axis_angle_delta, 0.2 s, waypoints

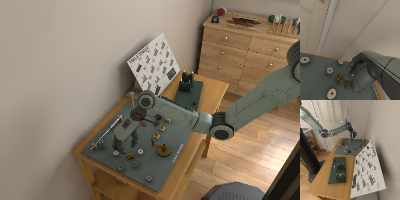R 677 160 74, -1 0 -100, 64 77 -1, 32, tips 20 31 149, 31 82 150, 8 82 150, -13 48 80. Base. Camera 332 761 976, 26 -70 -66, -94 -34 -2

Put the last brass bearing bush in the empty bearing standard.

position: -0.7 0.5 -1.6; rotation: 0.41 -0.57 0.71 0.7; gripper: 3.2; thumb: 0.0 0.0 0.0; index: 0.0 0.1 0.1; middle: 0.0 0.0 0.1; ring: 0.0 0.0 0.0
base: 0.0 0.0 0.0
